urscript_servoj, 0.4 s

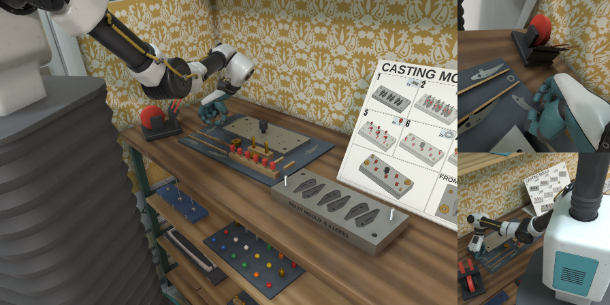R joints 35 9 56 45 -94 -87, 501 -207 16, -7 2 -100, 9 100 1, 6, tips 18 32 106, 18 62 108, 6 44 74, -10 40 66, -21 39 60. Torso joints 431. Base. Camera -503 -700 522, 80 36 -48, 35 -93 -10
servoj([0.6088, 0.1584, 0.9753, 0.7855, -1.6415, -1.5214])
rq_move(238)
set_thumb([0.018, 0.032, 0.106])
set_index([0.018, 0.062, 0.108])
set_middle([0.006, 0.044, 0.074])
set_ring([-0.010, 0.040, 0.066])
set_little([-0.021, 0.039, 0.060])
set_torso([0.431])
set_base([0.000, 0.000, 0.0000])

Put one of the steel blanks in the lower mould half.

servoj([0.6230, 0.1523, 0.9076, 0.7777, -1.6006, -1.5590])
rq_move(240)
set_thumb([0.017, 0.032, 0.106])
set_index([0.018, 0.063, 0.108])
set_base([0.000, 0.000, 0.0001])
